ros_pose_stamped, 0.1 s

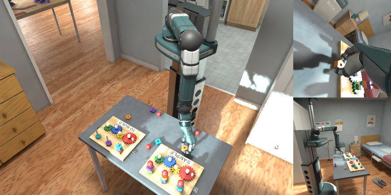R 315 439 46, 24 -5 -97, 22 98 0, 27, tips 16 25 124, 21 68 125, 4 67 125. Base. Camera 852 863 1020, -42 -61 -67, -82 57 -2
pose: {position: {x: 0.3152, y: 0.4386, z: 0.0456}, orientation: {x: 0.109, y: 0.987, z: -0.013, w: 0.121}}
gripper: {position: 0.0272}
thumb: {thumb_x: 0.0158, thumb_y: 0.0248, thumb_z: 0.1241}
index: {index_x: 0.0211, index_y: 0.0676, index_z: 0.1248}
middle: {middle_x: 0.0036, middle_y: 0.0666, middle_z: 0.1251}
base: {forward: 0.0000, left: 0.0000, turn_left: 0.000}

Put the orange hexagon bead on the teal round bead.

pose: {position: {x: 0.3485, y: 0.4036, z: 0.0594}, orientation: {x: 0.152, y: 0.981, z: -0.019, w: 0.120}}
gripper: {position: 0.0122}
thumb: {thumb_x: 0.0157, thumb_y: 0.0368, thumb_z: 0.1211}
index: {index_x: 0.0211, index_y: 0.0596, index_z: 0.1228}
middle: {middle_x: 0.0038, middle_y: 0.0616, middle_z: 0.1236}
